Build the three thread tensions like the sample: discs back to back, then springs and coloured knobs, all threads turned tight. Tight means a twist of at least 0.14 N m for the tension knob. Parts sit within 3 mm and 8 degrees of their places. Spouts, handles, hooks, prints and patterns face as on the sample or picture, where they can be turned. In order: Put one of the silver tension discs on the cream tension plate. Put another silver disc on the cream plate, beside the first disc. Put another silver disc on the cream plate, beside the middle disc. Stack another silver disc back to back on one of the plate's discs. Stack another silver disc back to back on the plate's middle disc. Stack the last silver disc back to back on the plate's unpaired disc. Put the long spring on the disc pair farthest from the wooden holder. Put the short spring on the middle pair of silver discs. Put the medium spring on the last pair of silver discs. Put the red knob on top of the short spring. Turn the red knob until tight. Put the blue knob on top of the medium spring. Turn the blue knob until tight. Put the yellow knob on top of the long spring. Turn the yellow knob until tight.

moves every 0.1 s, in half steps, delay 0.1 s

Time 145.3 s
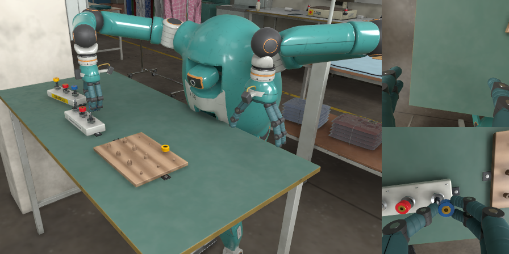C526 R416606516500600500561500420016t500482645i512516646m488516646e403546589 L545596451501600500426500567126t500575645i512426647m488426647e619536465

R486508508501442502500e499500508
R496502501501414502500e500498500
R499500498500400500500
R500500497500398500500
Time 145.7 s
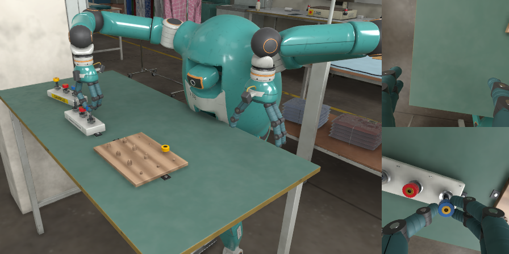C526 R413607518500600500591500459016t500482645i512516646m488516646e403547592 L546597451501600500426500567126t500575645i512426647m488426647e619536465

R500498497500396500500
R500502497500396500500e500502497
R502502499500398500500
R502498499498396501500
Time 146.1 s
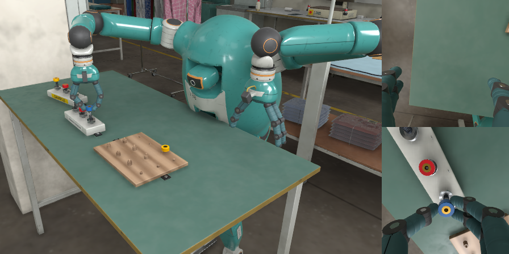C526 R413607517500600500594500535016t500482645i512516646m488516646e403548591 L545596451501600500426501567126t500575645i512426647m488426647e619536465

R502500499500396500500
R502500499500396500500e500500497
R502502499500396500500
R502500499498404501500
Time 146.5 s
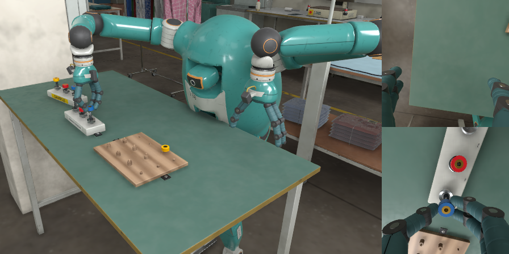C526 R414607517500600500542500591016t500482645i512516646m488516646e402549591 L545596451501600500426500567126t500575645i512426647m488426647e619536465

R500500500500440500500
R500500500500480500500
hold
hold
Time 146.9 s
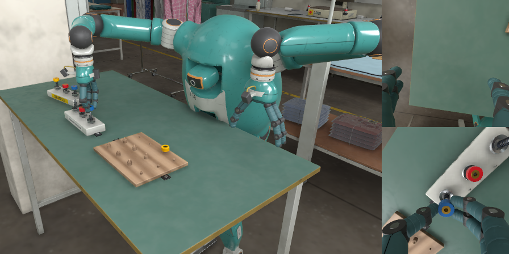C526 R414607517500600500507500600016t500482645i512516646m488516646e402550591 L545596451501600500426500567126t500575645i512426647m488426647e619536465

R498502501
R497506502
R498510501
R500510500
R500512500
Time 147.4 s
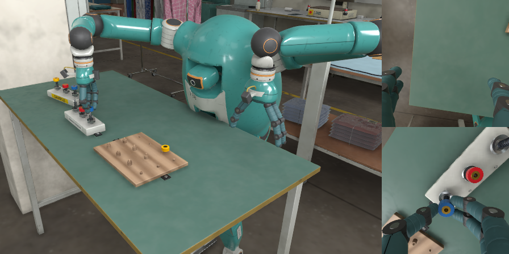C526 R413609517500600500507500600016t500482645i512516646m488516646e402551591 L545596451501600500426500567126t500575645i512426647m488426647e619536465

R500514500
hold
hold
R500502500
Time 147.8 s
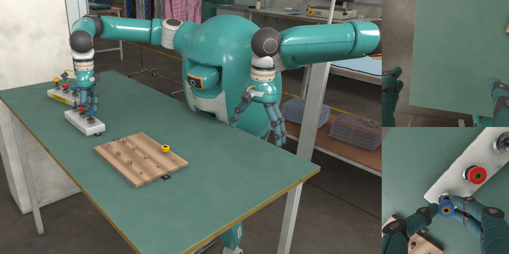C526 R414611517500600500507500600016t500482645i512516646m488516646e402552591 L546596451501600500426500567126t500575645i512426647m488426647e619536465

hold
R498502501500506500500t500508497i500494498m500494498
R498502501500544500500t500512495i500491497m500491497e501492502
R498502501500586500500t500513495i500490497m500490497
R497502500502606499500
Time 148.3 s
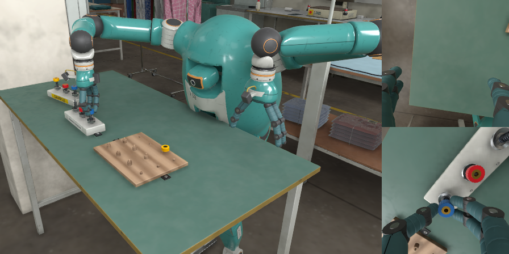C526 R413611517500600500520500598016t500482645i512515646m488516646e402551591 L546596451501600500426500567126t500575645i512426647m488426647e619536465

R498502501500608497500
R498502501500608500500e500494503
R498502501500608500500
R498500501500610500500
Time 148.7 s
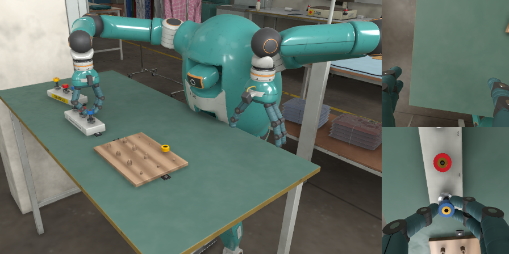C526 R413611517500600500585500553015t500483645i512515646m488516646e402551592 L545597451501600500426500567126t500575645i512426647m488426647e619536465

R498502501500610500500
R498502501500608500500e501492502
R498502501500610500500
R498502501502610499500
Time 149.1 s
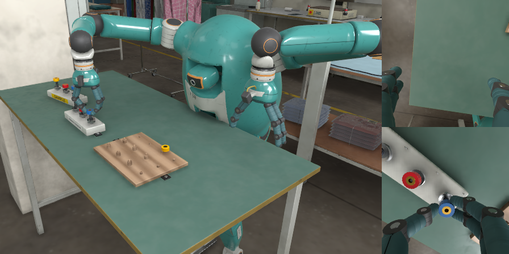C526 R413611518500600499597500475015t500483645i512515647m488516647e402550592 L546596451501600500426500567126t500575645i512426647m488426647e619536465

R498502501502608499500e500494500
R500502503500610500500
R500502503501608502500
R498502501502610499500
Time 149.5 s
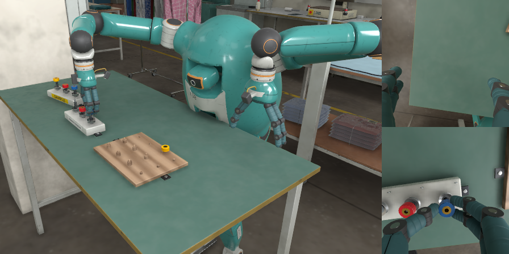C526 R414611518500600499548500412015t500483645i512515647m488516647e402548592 L546597451501600500426500567126t500575645i512426647m488426647e619536465

R500502503502610499500e502492499
R501502502500610500500
R501502502501610502500
R501502502502608499500e502492496
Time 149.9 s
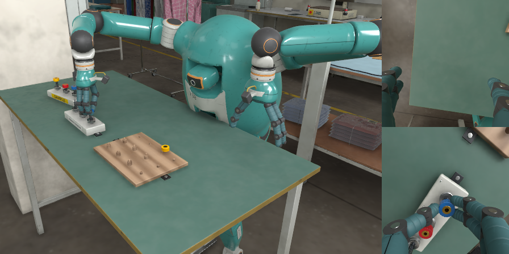C526 R414611518500600500468499405015t500483645i512515647m488516647e403547592 L546596451501600500426500567126t500575645i512426647m488426647e619536465

R500502500502608499500
R500502500502610499500
R501502502502610499500
R501502502502608499500e502492499
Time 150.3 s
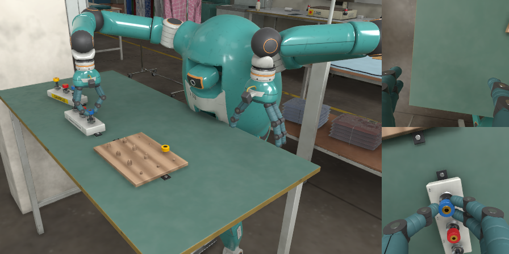C526 R414611518500600500409500458015t500483645i512515647m488516647e403546592 L546596451501600500426500567126t500575645i512426647m488426647e619536465

R501502502502608499500
R500502500502610499500
R500502500502610499500t500509497i500492497m500492497
R500502500500610500500t500503499i500497499m500497499e502490499
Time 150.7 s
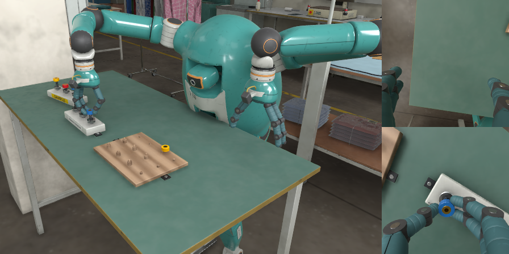C526 R414611517500600500412500547015t500483645i512515647m488516647e403545591 L546597451501600500426500567126t500575645i512426647m488426647e619536465

R500502500500600500500t500499500i500501500m500501500
R503502500502562499500t500498500i500503500m500502500
R503502500502524499500t500497500i500504500m500504500
Rt500497500i500504500
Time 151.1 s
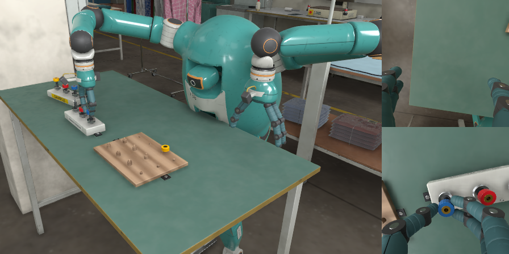C526 R414611517500600500451500587019t500481645i512517647m488517647e403544591 L545596451501600500426501567126t500575645i512426647m488426647e619536465

Rm500503500
R500500500500492500500t500499500i500503500m500502500
R500500500500452500500
R500500500498412501500i500501500
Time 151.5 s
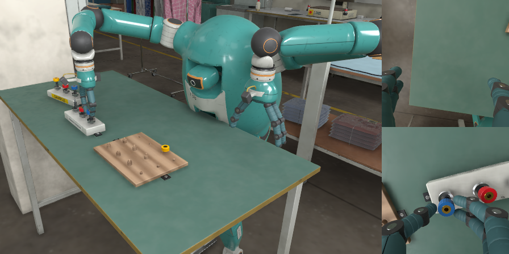C526 R414611517500600500447500585025t500478645i512521647m488521647e403544591 L546596451501600500426500567126t500575645i512426647m488426647e619536465

R501500502498392501500t500499500e500502503
R501500502500390500500
R500498500500388500500
R498502501500388500500
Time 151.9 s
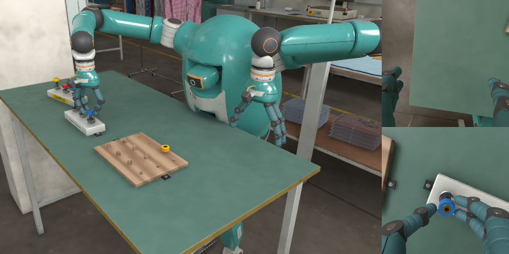C526 R414611517500600500405500532026t500478645i512522647m488521647e403545591 L545596451500600500426500567126t500575645i512426647m488426647e619536465

R500500503500388500500e500500503
R500500503500390500500
R498498501499390498500
R498500501499390498500
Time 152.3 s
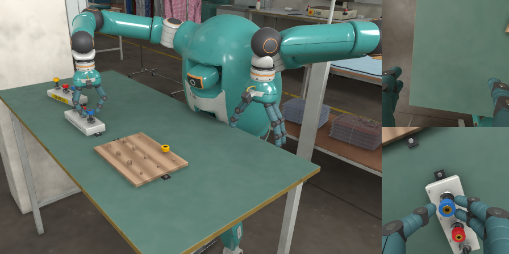C526 R414611518500600500413500451027t500478645i512522647m488521647e403546591 L545596451501600500426500567126t500575645i512426647m488426647e619536465

R498500501498388501500e500500503
R497500500498388501500
R497500500500390500500
R497500500500390500500
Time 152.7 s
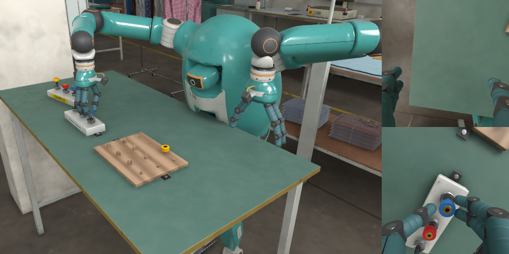C526 R414611518500600500478500403027t500478645i512522647m488521647e403547592 L545596451501600500426500567126t500575645i512426647m488426647e619536465

R499500498500388500500
R499500498500390500500e500498500
R499500498500388500500
R499498498498388501500
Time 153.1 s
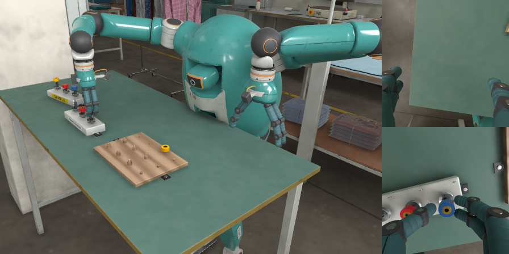C526 R413611518500600500557500418027t500478645i512522647m488521647e402549592 L545597451501600500426500567126t500575645i512426647m488426647e619536465

R499500498498390501500
R499502498500390500500
R500500497500388500500e500502497
R502500499500388500500
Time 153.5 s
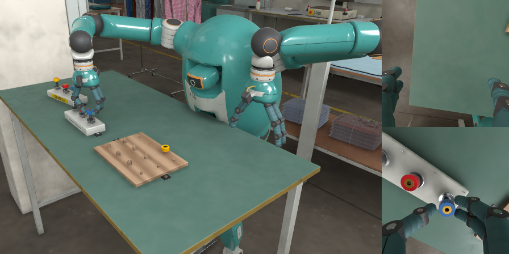C526 R413611517500600500599500487027t500478645i512522647m488521647e402550592 L545596451501600500426500567126t500575645i512426647m488426647e619536465

R502498499498388501500
R502502499500388500500e500502497
R502500499500388500500
R502500499498390501500t500503500i500497500m500497500
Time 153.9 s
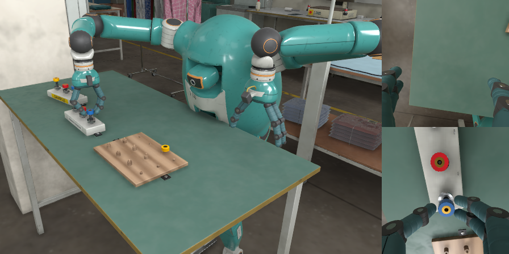C526 R413611517500600500576500565027t500478645i512522647m488521647e402551591 L545596451501600500426500567126t500575645i512426647m488426647e619536465

R502500499498390501500t500503499i500497499m500497499
R502500499500404500500t500503500i500497500m500497500e500498497
R500500500500482500500t500504500i500495500m500495500
R498500501500564500500
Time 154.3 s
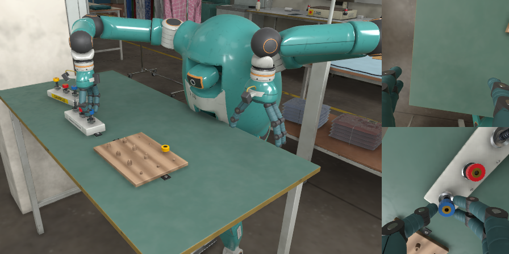C526 R414611517500600500507500600022t500480645i512519646m488519646e402552591 L545597451501600500426500567126t500575645i512426647m488426647e619536465

R498500501500604500500t500504500i500495500m500498500
R497500500500612500500t500502499i500498499m500498499
R498500501500610500500t500507497i500495498m500494498e500494500
R498500501502612499500t500512495i500491496m500490496
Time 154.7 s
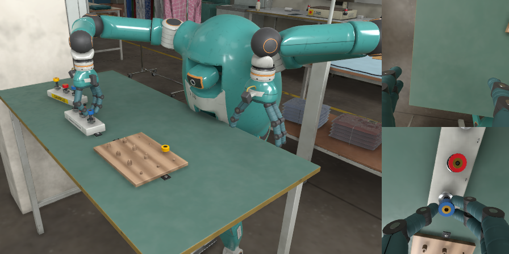C526 R413611517500600500564500576018t500482646i512517647m488517647e402551591 L545596451501600500426500567126t500575645i512426647m488426647e619536465

R498500501502612499500
R498500501500612500500t500512496i500491497m500490497e501492502
R500500503500610500500
R501500502500612500500
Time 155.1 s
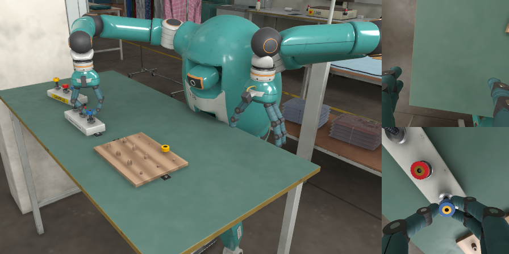C526 R413611517500600500600500504016t500483645i512516646m488516646e402550592 L545596451501600500426501567126t500575645i512426647m488426647e619536465

R501500502502612499500i500490497e500496500
R501500502502610499500t500510496i500492497m500492497
R501500502500610500500t500508497i500494498m500494498
R501500502500612500500e501490502
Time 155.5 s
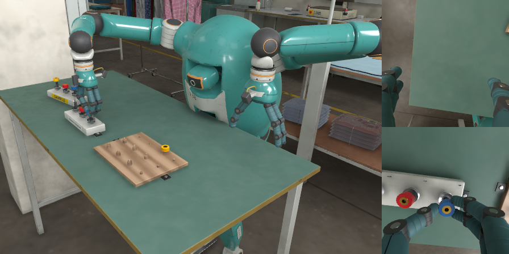C526 R413611518500600500570500428016t500483645i512516646m488516646e402549592 L545597451501600500426500567126t500575645i512426647m488426647e619536465

R503500500500612500500i500493498
R503500500502612499500t500509496m500493497
R503500500502610499500t500511496i500491497m500492497
R503500500500610500500t500509496i500492497e502492499
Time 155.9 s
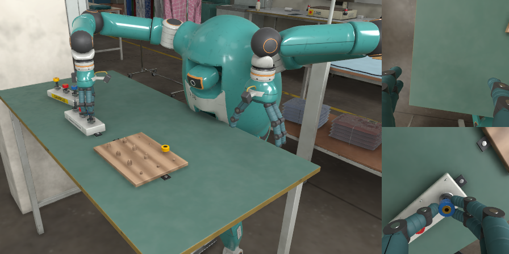C526 R414611518500600500493500400016t500483645i512516647m488516647e402548592 L545596451501600500426501567126t500575645i512426647m488426647e619536465

R503500500500612500500t500508497i500493498m500493498
R502500499500612500500t500510496i500492497m500492497
R502500499500610500500t500511496i500491497m500491497e502492499
R502500499500610500500t500512495
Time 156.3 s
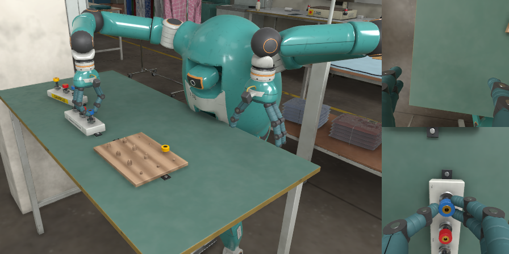C526 R414611518500600500415500447016t500483645i512516646m488516646e403546592 L545596451501600500426500567126t500575645i512426647m488426647e619536465

R502500499502610499500
R500500497502612499500
R500500497500612500500e502492499
R500500497500612500500t500509497i500493498m500493498
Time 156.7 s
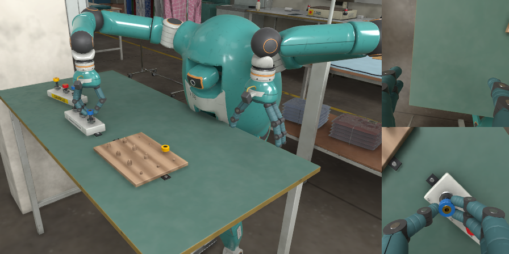C526 R414611517500600500401500516015t500483645i512516646m488516646e403546591 L545596451501600500426500567126t500575645i512426647m488426647e619536465

R499500498500610500500t500503499i500497499m500498499
R499500498500604500500t500499500i500501500m500501500e502490499
R499500498500564500500t500498500i500502500m500502500
R500500500500524500500t500497500i500503500m500503500
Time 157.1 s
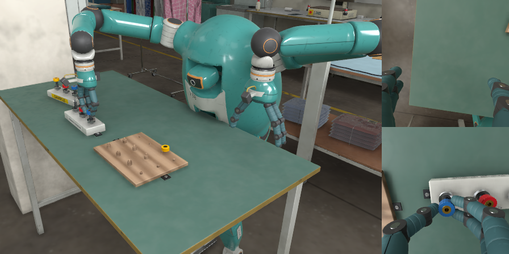C526 R414611517500600500444500583017t500482645i512517647m488517647e403544591 L545597451501600500426500567126t500575645i512426647m488426647e619536465

Rt500497500i500503500
Rm500502500
R500500500500492500500t500499500
R500500500500454500500i500501500m500501500
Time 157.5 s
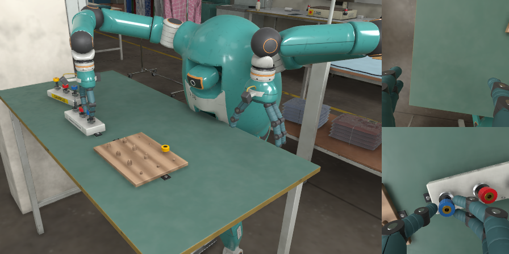C526 R414611517500600500453500588023t500479645i512520647m488520647e403544591 L545596451501600500426500567126t500575645i512426647m488426647e619536465

R501500502500412500500t500499500i500501500m500501500
R501500502500392500500
R501500502500390500500e500502503
R501500502500390500500
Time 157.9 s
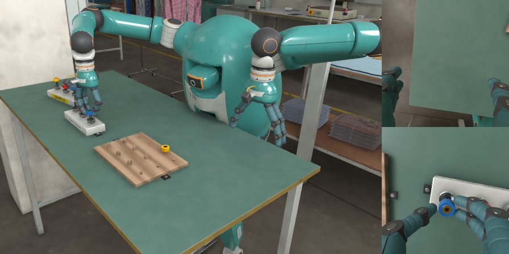C526 R414611517500600500414500551025t500478645i512521647m488521647e403545591 L545596451501600500426500567126t500575645i512426647m488426647e619536465

R500500503498390501500
R498502501500388500500
R498498501500390500500e500500500
R498500501500388500500
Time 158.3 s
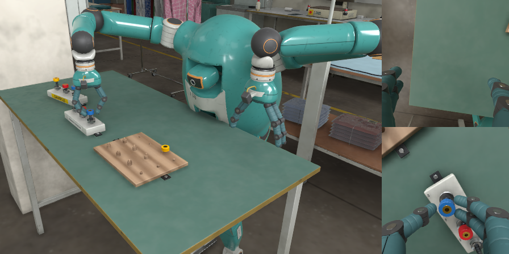C526 R414611518500600500404500470026t500478645i512521647m488521647e403547591 L545597451501600500426500567126t500575645i512426647m488426647e619536465

R498500501500390500500
R498502501500388500500
R498500501497388500500e500500503
R498500501500388500500
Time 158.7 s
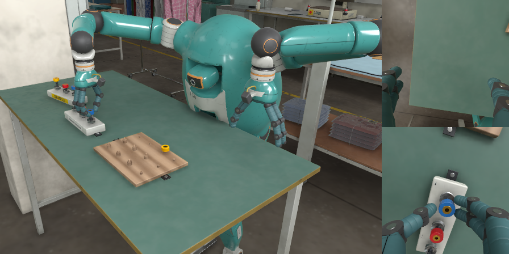C526 R414611518500600500458500409026t500478645i512521647m488521647e403548592 L545596451501600500426500567126t500575645i512426647m488426647e619536465

R497498500500390500500
R499500498500390500500
R499500498500388500500
R499500498498388501500e500500500
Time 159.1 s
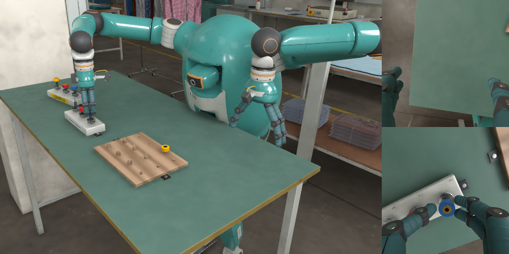C526 R413611518500600500539500408026t500478645i512521647m488521647e402549592 L546596451501600500426500567126t500575645i512426647m488426647e619536465

R499500498498390501500
R499500498500390500500
R499500498500388500500
R500500497500388500500e500502497
